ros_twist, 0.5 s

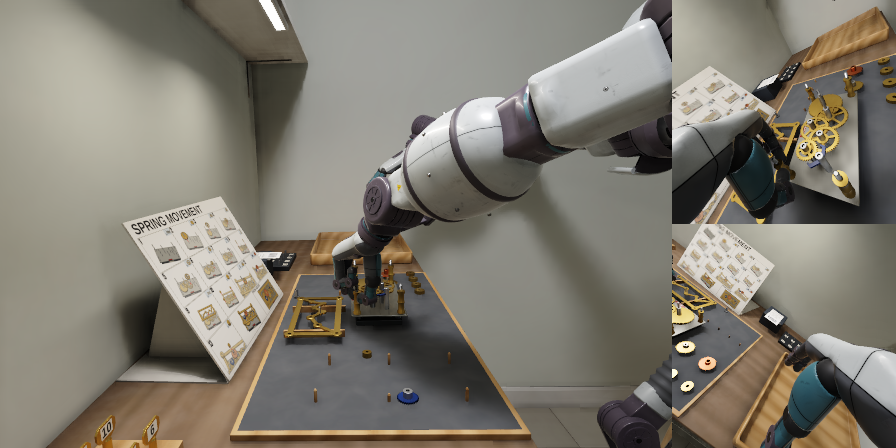R 640 -471 213, 0 -1 -100, 100 9 0, 119, tips 21 -14 152, 30 130 153, 6 130 155. L 783 50 63, 4 -5 -100, -65 76 -6, 2, tips 24 -41 133, 28 -70 135, 9 -56 78. Base. Camera 794 851 357, 3 -99 -16, -100 -2 -3

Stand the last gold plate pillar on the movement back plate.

right_twist: {linear: {x: 0.031, y: 0.068, z: 0.041}, angular: {x: -0.01, y: -0.01, z: -0.11}}
right_gripper: {position: 0.088}
right_thumb: {thumb_x: 0.000, thumb_y: 0.038, thumb_z: 0.002}
right_index: {index_x: 0.000, index_y: -0.037, index_z: 0.002}
right_middle: {middle_x: 0.000, middle_y: -0.033, middle_z: 0.000}
left_twist: {linear: {x: -0.001, y: 0.000, z: -0.002}, angular: {x: 0.00, y: 0.00, z: 0.03}}
left_gripper: {position: 0.004}
left_thumb: {thumb_x: -0.002, thumb_y: 0.017, thumb_z: 0.004}
left_index: {index_x: -0.003, index_y: -0.018, index_z: 0.008}
left_middle: {middle_x: 0.000, middle_y: 0.000, middle_z: 0.000}
cmd_vel: {linear: {x: 0.000, y: 0.000}, angular: {z: 0.000}}
